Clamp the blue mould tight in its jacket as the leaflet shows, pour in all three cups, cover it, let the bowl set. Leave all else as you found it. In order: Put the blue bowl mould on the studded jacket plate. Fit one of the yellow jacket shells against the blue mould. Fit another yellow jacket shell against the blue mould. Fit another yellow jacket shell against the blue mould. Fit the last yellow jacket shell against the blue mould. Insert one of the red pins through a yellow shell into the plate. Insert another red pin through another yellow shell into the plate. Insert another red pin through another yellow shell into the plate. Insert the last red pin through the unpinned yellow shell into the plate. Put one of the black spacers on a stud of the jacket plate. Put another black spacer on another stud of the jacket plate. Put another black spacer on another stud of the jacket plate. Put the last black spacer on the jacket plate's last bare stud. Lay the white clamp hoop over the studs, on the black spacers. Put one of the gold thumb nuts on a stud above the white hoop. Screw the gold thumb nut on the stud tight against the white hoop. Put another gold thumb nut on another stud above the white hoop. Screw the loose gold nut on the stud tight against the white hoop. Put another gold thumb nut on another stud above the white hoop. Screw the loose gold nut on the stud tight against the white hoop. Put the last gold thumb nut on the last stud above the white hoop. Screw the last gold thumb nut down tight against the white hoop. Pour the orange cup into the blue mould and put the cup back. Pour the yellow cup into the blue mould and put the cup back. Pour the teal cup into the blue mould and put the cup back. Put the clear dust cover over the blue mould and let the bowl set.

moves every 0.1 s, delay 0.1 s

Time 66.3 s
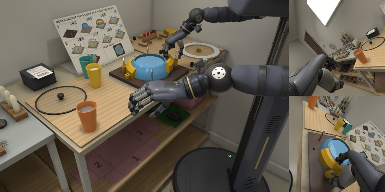C535 R533627521501600501401501490044t515513624i524573626m507572626r490543556l478542551e636573538 L497603379450587501587550498044t515482624i521424625m504423625r488423621l473422609e616560349

Ri500512499m499513499r500498507l500499504
Rt500501500i500503500m499503500r500500504
Ri500498500m500498500r500500504l500500502
Rt500501500m500496500r500500502
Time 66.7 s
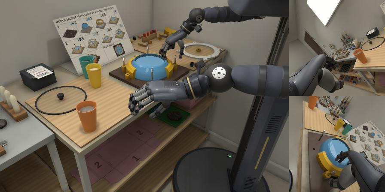C535 R534627521501600501401501490060t515510624i524585625m506586625r490541562l478540556e636573538 L497603379450587501586550498044t515482624i521424625m504423625r488423621l473422609e616560349

Rr500500502l500500502
Rr500500502
Rl500500501
Rr500499501
Rr500499501
R500498500l501499501
R500488500
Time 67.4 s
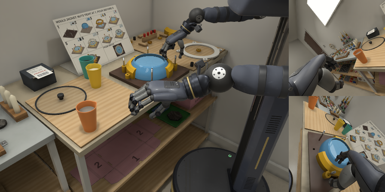C535 R534627521501600501401501490057t515511624i524583625m506582625r490540566l478540558e636573538 L497603379450587501586550498044t515482624i521424625m504423625r488423621l473422609e616560349

R500478502t500496500i500503500m500504500
R501478511500505500500
R502484521500511500500t500497500
R502493529500516500500
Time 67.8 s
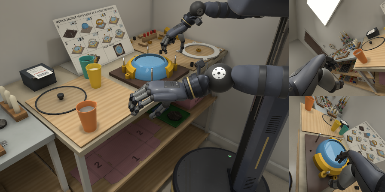C535 R534619525501600501400501495063t515508624i524585625m506586625r490540566l479539559e636572539 L497603379450587501586550498044t515482624i521424625m504423625r488423621l473422609e616560349

R502500534500518500500
R503503537500519500500
R503502537500519500500
R503503536501519500500
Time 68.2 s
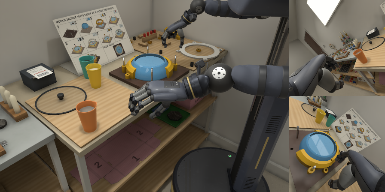C535 R535618540501600501402501522064t515507624i524586625m506586625r490540566l479539559e638572535 L497603379450587501586550498044t515482624i521424625m504423625r488423621l473422609e616560349

R502503536501519500500
R502502536500519500500
R502502537500519500500
R503503536500519500500
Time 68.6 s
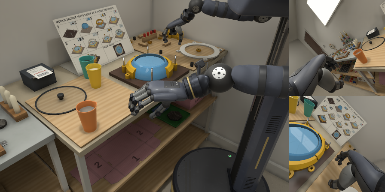C535 R536619556501600500413501549064t515507624i524586625m506586625r490540566l479539559e637575530 L497603379450587501586550498044t515482624i521424625m504423625r488423621l473422609e616560349

R503503536501519500500
R502502536501519500500
R502502536501519500500
R503502536500519500500
